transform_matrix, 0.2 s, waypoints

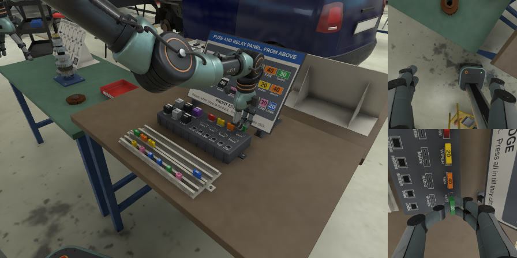R 494 -588 949, 9 -4 -100, 89 -44 10, 2, tips 0 -10 144, 12 9 146, -12 9 146. L 514 360 1084, 0 0 -100, 0 -100 0, 126, tips 0 75 145, 12 -74 147, -12 -74 147. Base. Camera -226 -625 1442, 78 23 -59, 29 -96 1
right matrix: 0.438 0.894 0.091 0.494 0.899 -0.436 -0.040 -0.588 0.004 0.099 -0.995 0.949; gripper: 0.002; thumb: 0.000 -0.010 0.144; index: 0.012 0.009 0.146; middle: -0.012 0.009 0.146
left matrix: 1.000 0.000 -0.002 0.514 0.000 -1.000 0.000 0.360 -0.002 0.000 -1.000 1.084; gripper: 0.126; thumb: 0.000 0.075 0.145; index: 0.012 -0.074 0.147; middle: -0.012 -0.074 0.147
base: 0.000 0.000 0.000

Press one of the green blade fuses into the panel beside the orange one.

right matrix: 0.414 0.905 0.094 0.494 0.910 -0.412 -0.045 -0.588 -0.003 0.104 -0.995 0.946; gripper: 0.000; thumb: 0.000 0.018 0.126; index: 0.012 -0.016 0.133; middle: -0.012 -0.016 0.132
left matrix: 1.000 0.000 -0.001 0.514 0.000 -1.000 -0.001 0.360 -0.001 0.001 -1.000 1.084
